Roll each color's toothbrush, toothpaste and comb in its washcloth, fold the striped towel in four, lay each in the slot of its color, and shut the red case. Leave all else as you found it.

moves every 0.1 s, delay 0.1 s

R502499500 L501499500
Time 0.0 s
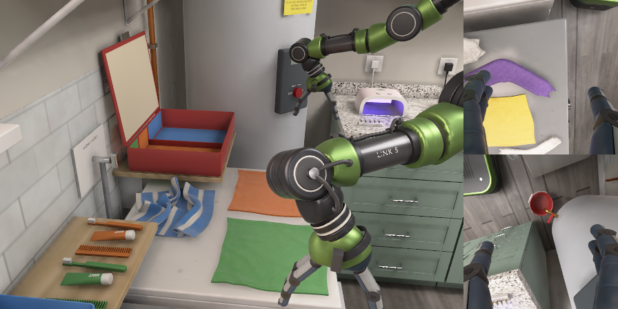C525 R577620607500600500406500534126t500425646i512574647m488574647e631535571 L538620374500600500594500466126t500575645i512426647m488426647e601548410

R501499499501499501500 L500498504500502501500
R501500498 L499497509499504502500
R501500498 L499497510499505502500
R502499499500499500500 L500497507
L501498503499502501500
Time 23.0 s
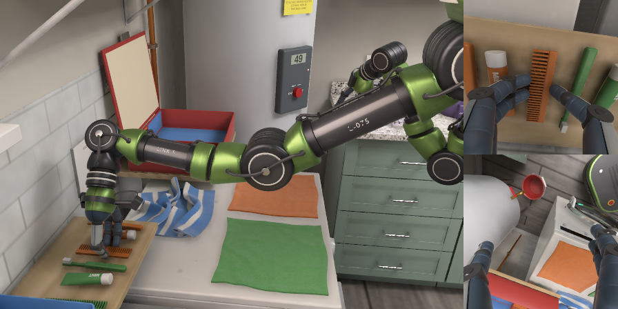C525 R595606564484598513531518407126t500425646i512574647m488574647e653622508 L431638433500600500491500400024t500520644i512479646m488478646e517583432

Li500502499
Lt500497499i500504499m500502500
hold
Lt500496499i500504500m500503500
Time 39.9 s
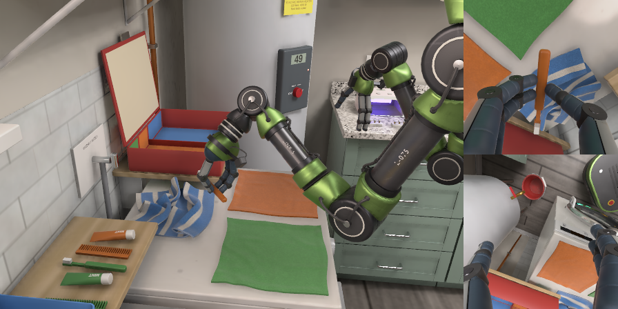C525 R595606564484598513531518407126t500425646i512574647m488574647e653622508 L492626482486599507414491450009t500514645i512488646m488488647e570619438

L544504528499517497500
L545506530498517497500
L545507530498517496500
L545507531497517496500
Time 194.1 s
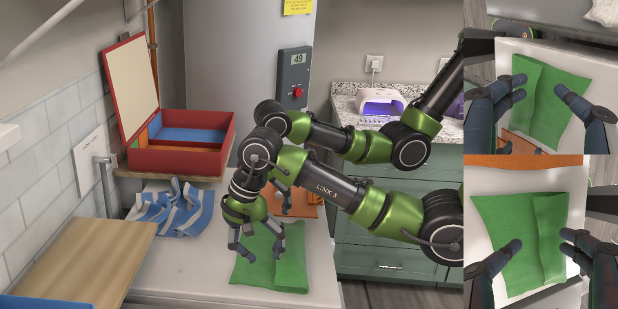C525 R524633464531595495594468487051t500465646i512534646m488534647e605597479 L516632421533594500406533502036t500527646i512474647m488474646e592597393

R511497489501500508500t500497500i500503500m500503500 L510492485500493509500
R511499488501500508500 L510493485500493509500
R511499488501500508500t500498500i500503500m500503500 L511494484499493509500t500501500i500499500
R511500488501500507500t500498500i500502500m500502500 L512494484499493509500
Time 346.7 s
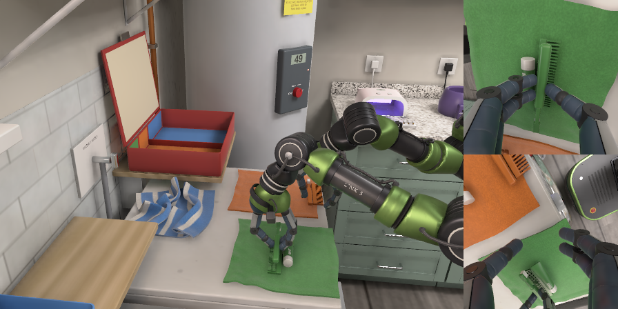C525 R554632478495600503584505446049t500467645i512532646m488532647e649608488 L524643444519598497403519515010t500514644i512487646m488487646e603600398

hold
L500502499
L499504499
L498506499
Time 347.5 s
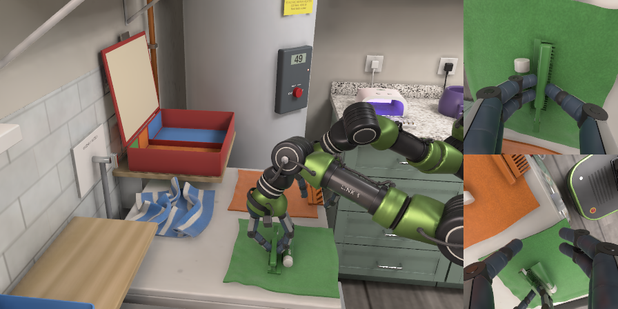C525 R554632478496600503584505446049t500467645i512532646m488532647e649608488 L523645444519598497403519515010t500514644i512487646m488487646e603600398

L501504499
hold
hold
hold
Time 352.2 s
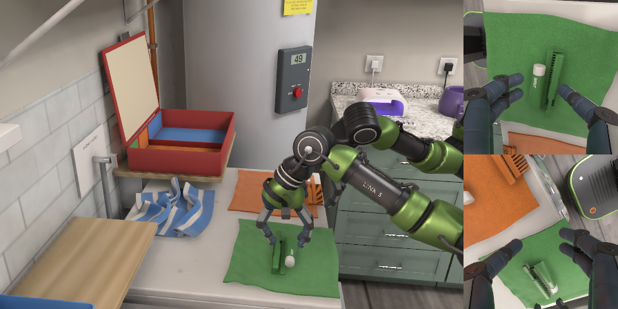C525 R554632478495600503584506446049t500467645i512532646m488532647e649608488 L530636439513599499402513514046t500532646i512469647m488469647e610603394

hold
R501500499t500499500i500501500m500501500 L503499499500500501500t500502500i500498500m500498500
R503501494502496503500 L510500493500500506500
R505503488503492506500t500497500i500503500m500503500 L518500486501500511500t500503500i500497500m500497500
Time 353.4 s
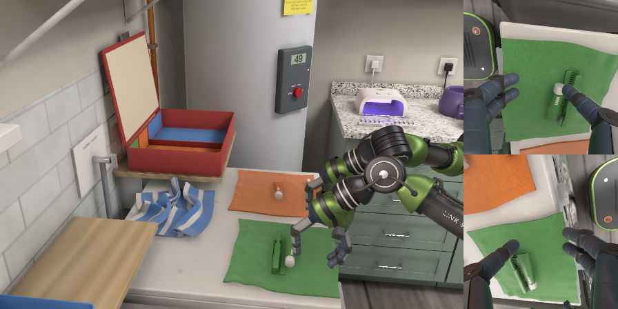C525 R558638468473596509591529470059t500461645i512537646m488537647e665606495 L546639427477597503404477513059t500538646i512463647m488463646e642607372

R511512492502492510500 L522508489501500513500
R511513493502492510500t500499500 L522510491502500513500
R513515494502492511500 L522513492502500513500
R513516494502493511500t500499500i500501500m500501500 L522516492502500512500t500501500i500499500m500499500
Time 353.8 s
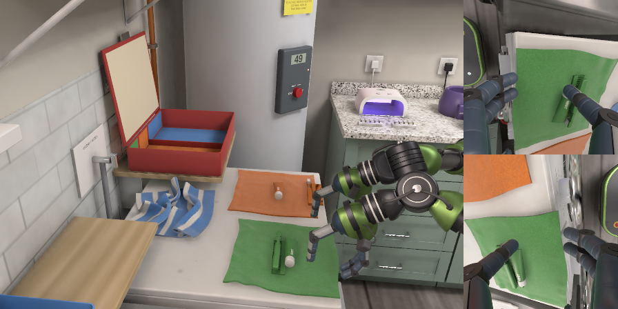C525 R561642465461592509589540480061t500461645i512538646m488539647e672604502 L553642424462592505409461512061t500540646i512462646m488462646e653604361

R514517495502493510500 L520519492501500512500
R512517495501494509500 L519519493501500510500
R511517497501495507500 L515518495501500508500
R508515497500497505500 L512516497501501506500
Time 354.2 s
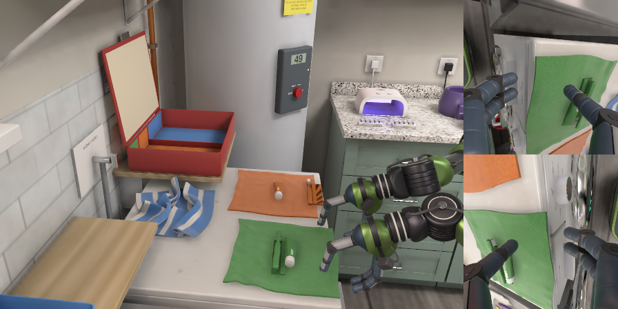C525 R565648464450586507585550487062t500460645i512539646m488539646e677601508 L559648421450587506414450512062t500540646i512461646m488461646e658601351

R506513499500498503500 L507514498
R503511499 L505513499
R502510500 L503510500
R502510500 L503509500
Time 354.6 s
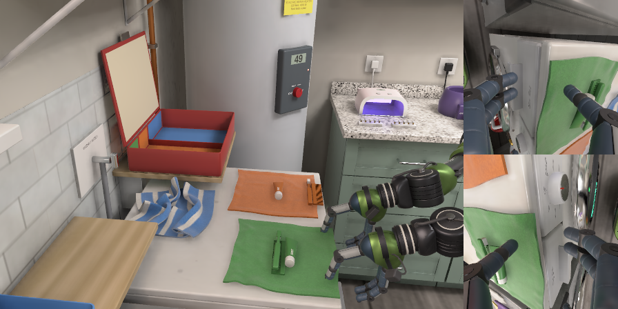C525 R567653463448585507584553489062t500460645i512539646m488539646e677601510 L561653421448585507416447512062t500540646i512461646m488461646e658600348

R502509500 L502508500
R502507500 L501507500
R501504500 L501505500
hold
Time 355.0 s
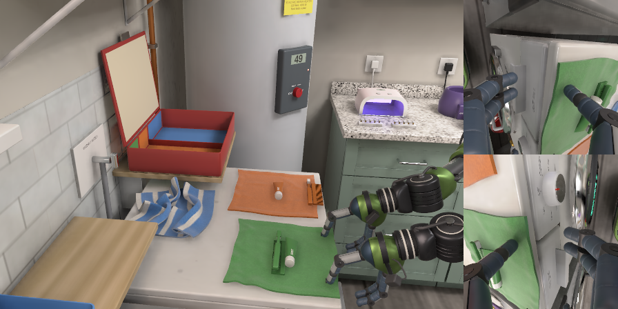C525 R567655463448585507584553488062t500460645i512539646m488539646e677601510 L561655421448585507416447512062t500540646i512461646m488461646e658600349

hold
R500500500
hold
hold
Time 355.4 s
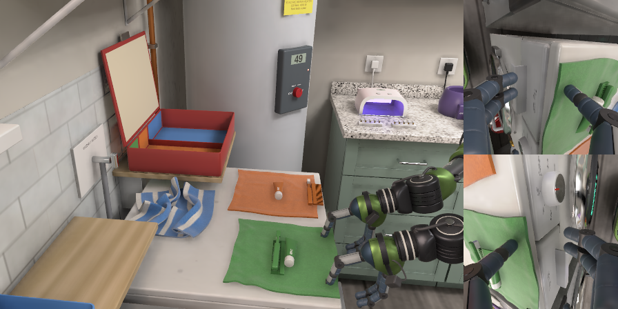C525 R567655463448585507584553488062t500460645i512539646m488539646e677601510 L561655421448585507416447512063t500541646i512461646m488461646e658600348

hold
Rt500499500
hold
Rt500499501
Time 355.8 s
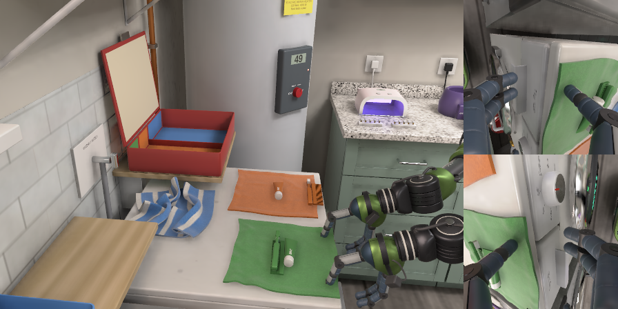C525 R567655463448585507584553488063t500459645i512539646m488539646e677601510 L561655421448585507416447512063t500541646i512461646m488461646e658600348

hold
Lt500499500
hold
Rt500501500
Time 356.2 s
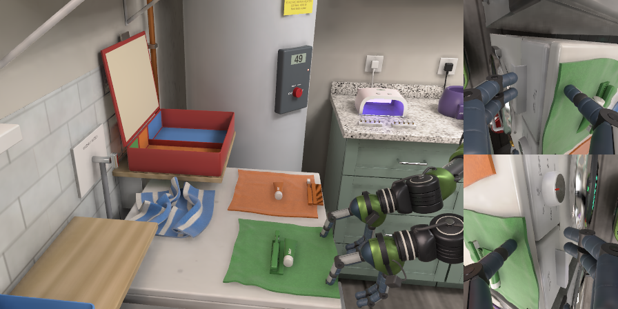C525 R567655463448585507584553488063t500459646i512539646m488539646e677601510 L561655421448585507416447512062t500541646i512461646m488461646e658600348

hold
hold
hold
Rt500501499
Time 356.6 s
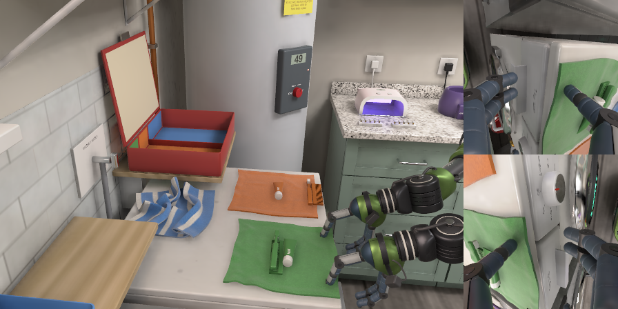C525 R567655463448585507584553488063t500459646i512539646m488539646e677601510 L561655421448585507416447512062t500541646i512461646m488461646e658600348

hold
hold
hold
hold
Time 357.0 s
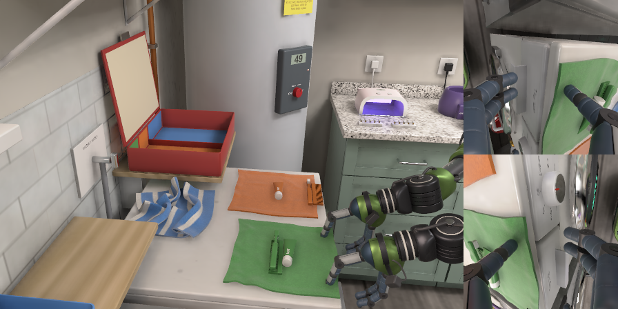C525 R567655463448585507584553488062t500460645i512539646m488539646e677601510 L561655421448585507416447512062t500541646i512461646m488461646e658600348

hold
R501501500 L500501500
R501502500501501501500 L500502500501499500500
hold
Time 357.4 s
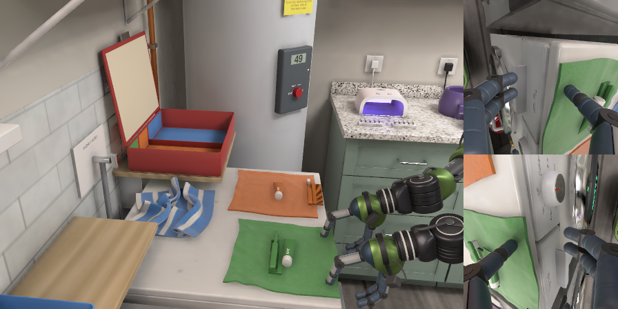C525 R567656463448585507584553488063t500459645i512539646m488539646e677601510 L561656421448585507416447512062t500541646i512461646m488461646e658600349

R501502499 L500502500
L501502500
R502501500t500501501 L502501499500500500500
R503501500t500502501 L503501499
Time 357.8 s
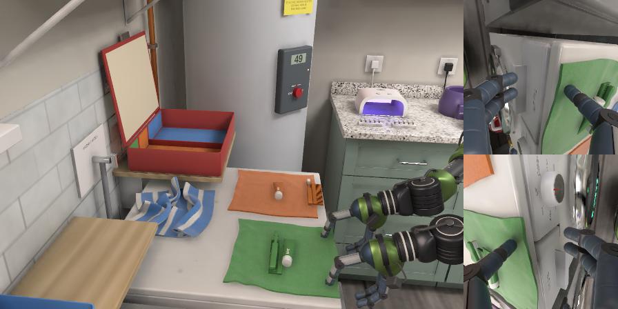C525 R567656463447584508584554488064t500458645i512539646m488539646e676601511 L562656421447585507416447511063t500541645i512461646m488461646e658600348

R504501500 L505501499
R505501499t500503500 L506501499t500498500
R505501499t500504500 L507501499
Lt500497500
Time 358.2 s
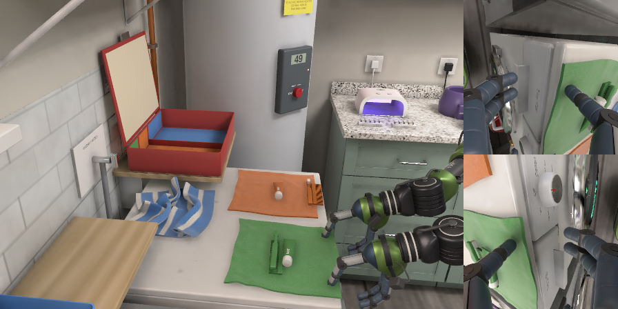C525 R569656463447584508583554488064t500458646i512539646m488539646e677600512 L563656420447585507416447511064t500542645i512461646m488461646e657599347

R503501500t500504500
hold
Rt500505499 Lt500496500
hold
Rt500502500 L501500500t500495500i500502500m500502500
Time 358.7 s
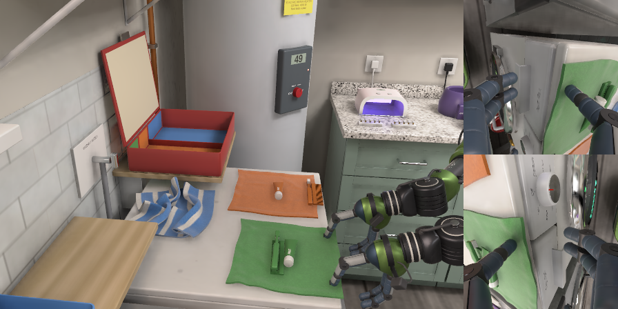C525 R569656463447584508583554488062t500460645i512539646m488539646e677600512 L564656420447585507416447511063t500541646i512461646m488461646e657599346

R500500501t500504500i500496500m500496500 L501499500500500500500t500496500i500503500m500503500
R500498501500499499500t500501500i500497500m500497500 L500498500t500497500i500503500m500503500
R499497502500499500500t500504500 L499498500500500501500t500497500
R499497501t500509499i500495499m500494499 L498497500t500492499i500506500m500506500
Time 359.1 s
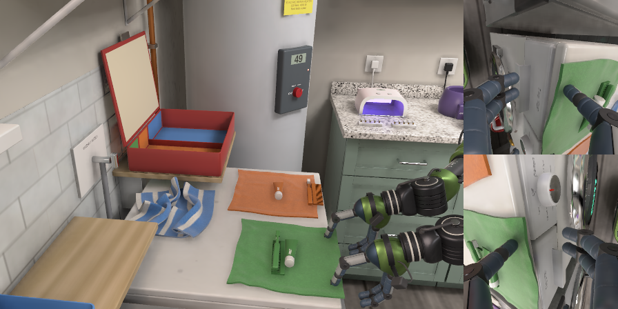C525 R569655463447584507584554489059t500460645i512536646m488537647e677600512 L564655420447584507416446511059t500539646i512464647m488464646e657599346

R498497501500500502500t500505500i500496500m500496500 L498497501500500502500t500495500i500504500m500504500
R498497500t500505500i500496500m500495500 L498497501500500502500t500495500i500505500m500505500
R498498500500500502500t500501500i500500501m500499500 L498498500500500502500t500499500i500501500m500501500
R498498500t500506499i500496500m500496500 L498498500500500502500t500494499i500505499m500505499
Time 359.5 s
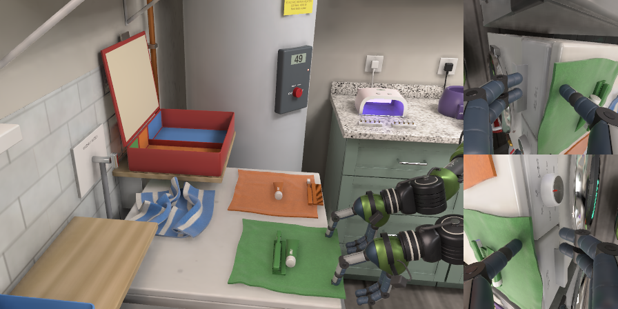C525 R568655463445583507583555489049t500467645i512532646m488532646e677600512 L563654421445583507418445511048t500534645i512468647m488468647e657599346

R497498500500500502500t500505500i500495500m500496500 L498498500t500498500i500501500m500501500
R497498500i500495500m500496500 L498498501500500502500t500495499i500504499m500504499
R498498500500500502500t500504500i500495500m500496500 L497498500t500498501i500502501m500502501
R498498501500500502500t500502500i500498500m500498500 L497498500500500502500t500496501i500504501m500504501
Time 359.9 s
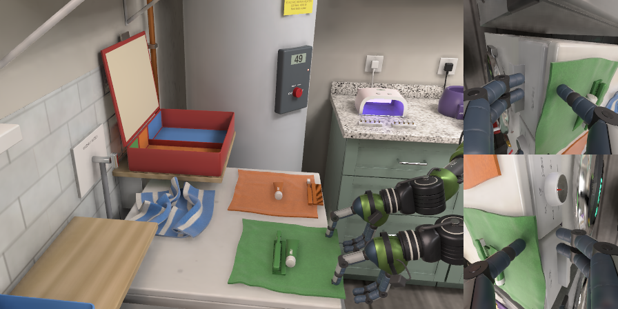C525 R567654463444582507582557489039t500472645i512527646m488527646e677600512 L562654421443582507419443511040t500529645i512472646m488472646e657600347

R498498501t500507498i500494499m500494499 L498498500501500502500t500496501i500504501m500504501
R498498501501500502500t500504500i500496500m500496500 L498498501t500495500i500505500m500505500
R498498500501500502500t500503501i500496501m500496501 L498498500500500502500t500494500i500506500m500506500
R498499500t500502502i500496501m500497501 L498498500500500502500t500496499i500503499m500503499
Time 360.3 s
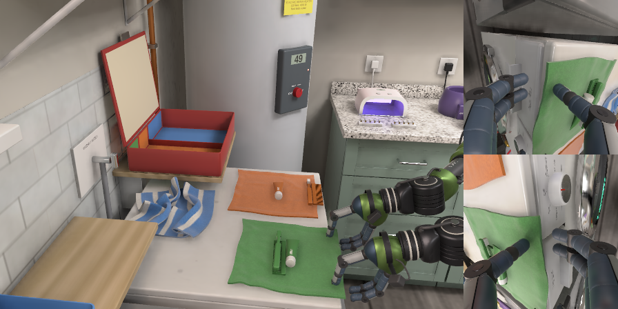C525 R566653464442581508580559489029t500477645i512523646m488523646e677600512 L561653421442581508420441511030t500524646i512477647m488477647e657600347

R498498500500500502500t500503501i500495500m500496500 L498498500500500502500t500491497i500507498m500507498
R498498500500500502500t500505500i500494500m500495500 L498498501500500502500t500495500i500505500m500505500
R498498500500500502500t500506500i500495500m500495500 L498498500500500502500
R498499500500500502500t500503499i500498499m500499499 L498498500t500498501i500503501m500503501
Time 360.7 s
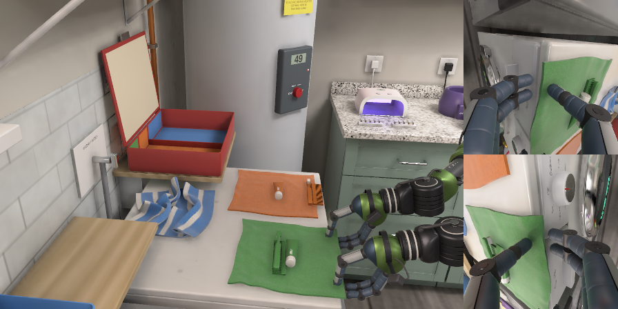C525 R566653463440580508579560489019t500481646i512517647m488518647e677600512 L560653421440579508421439511018t500517645i512482646m488482646e657600347

R498498501t500508497i500494498m500494498 L498498500501500502500t500497500i500505500m500505500
R498498501500500502500t500505500i500495500m500495500 Lt500496499i500503499m500503499
R498498501500500502500t500503501i500497501m500497501 L498498501500500502500t500492497i500507498m500506498
R498498500t500502501i500497501m500497501 L498498500500500502500t500496500i500505500m500505500
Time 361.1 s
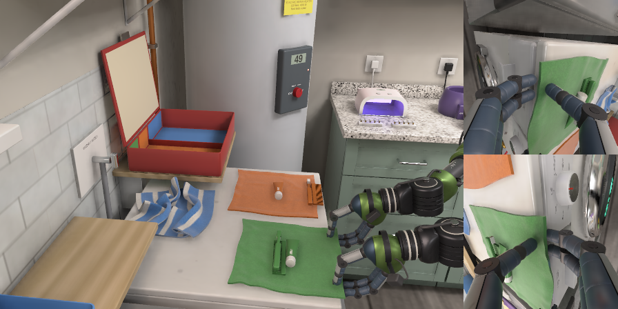C525 R565652464438578508578562489009t500487645i512512646m488513646e677600511 L559652421438578508422438510009t500513644i512487646m488487646e657600347

R498498500501500502500t500504500i500495500m500496500 L498498501i500503501m500503501
R498498500t500505500i500495500m500495500 L498498500500500502500t500499502i500503501m500503501
Rt500504500i500495500m500495500 Lt500497501i500504500m500504500
R500499500t500504500i500495500m500495500 Lt500496501i500505500m500505500
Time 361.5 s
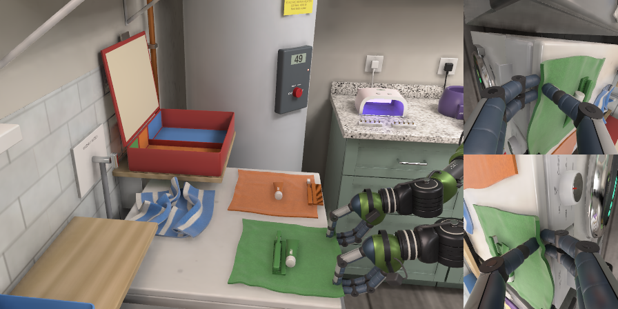C525 R564652464437577509577563490001t500491646i512508647m488509647e677600511 L558651421436577508424436510002t500510645i512491647m488491647e657600347

Rt500505500i500494500m500495500 Lt500495500i500501500m500505500
Rt500506500i500493499m500494500 Lt500494500m500500499
Rt500501499m500493499 Lt500493499m500500499
Rt500506497m500496498 Lt500493497i500507498m500507498
Rt500511496i500490496m500492497 Lt500493496i500509497m500509498
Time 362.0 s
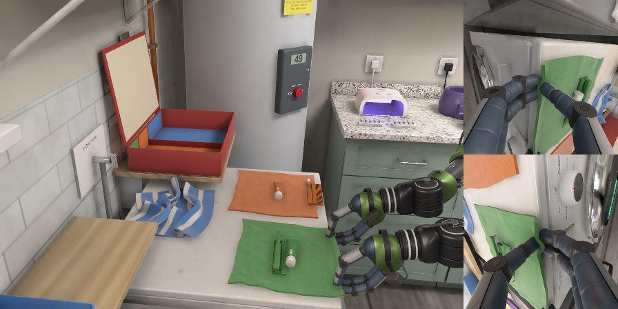C525 R564651464437577509577563490000t500490647i512506649m488506648e677600511 L558651421436577508424436510000t500506647i512490648m488491648e657600347

Rt500511496m500493497
Lm500508497
hold
hold
R499500500
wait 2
R498497500499500499500 L499497500500500498500
R498494500499500498500 L498494500500500497500
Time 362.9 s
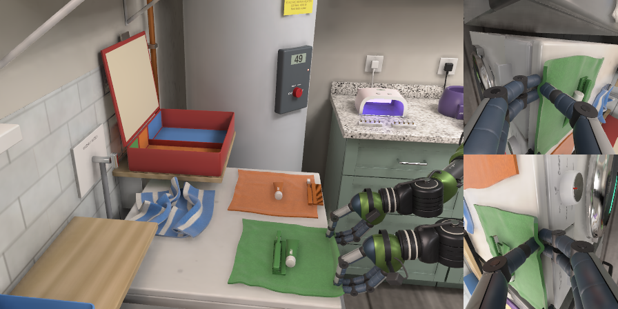C525 R564651464437577509577563490000t500491647i512507649m488506648e677600511 L559651421437577508424436510000t500507646i512492648m488492648e657600347

R497491501499500496500 L497492500500500495500
R497490501499500495500 L497491500500500494500
R496490501499501493500 L496490501499500493500
R497490501499501492500t500511495 L496489501499500492500t500492496m500508497
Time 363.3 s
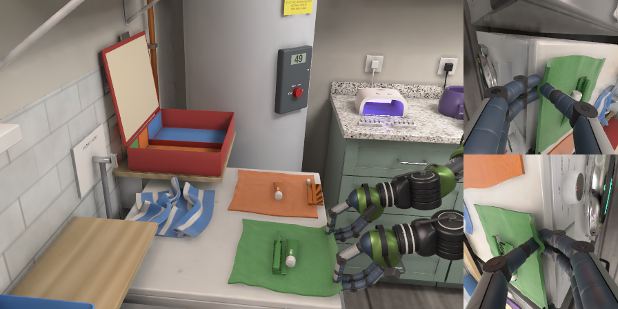C525 R563648464442581508580558489000t500491647i512507649m488506648e678601509 L558648421442581508419442510000t500507646i512492647m488492648e658600349

R496489500499500492500t500512495i500489495m500492496 L495489500499500491500t500491496i500508497m500509497
R494487501499500491500m500491496 L494488500499500491500t500490495i500509496m500509496
R492487501499500490500t500513494i500488494 L492487501498500489500t500489495m500510496
R490486501498500488500t500514493i500487494m500490495 L490486502498500488500i500510496
